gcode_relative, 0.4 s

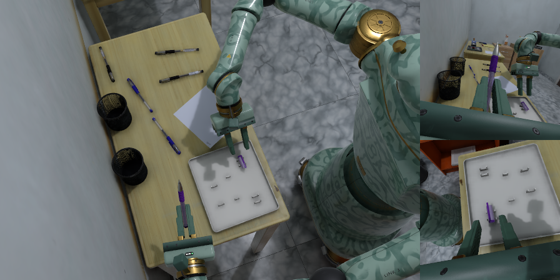R 499 -127 66, -6 57 -82, 99 12 2, 32. L 689 43 200, -9 -99 -6, -99 9 -5, 10. Base. Camera 654 273 1160, -7 -37 -92, -97 25 -3

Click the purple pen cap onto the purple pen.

T1 G91 G1 X-0.8 Y21.8 Z-29.1 A0.2 B-0.3 C-1.2 S32.4
T2 G91 G1 X0.0 Y0.0 Z0.0 A0.0 B0.0 C0.0 S0.0
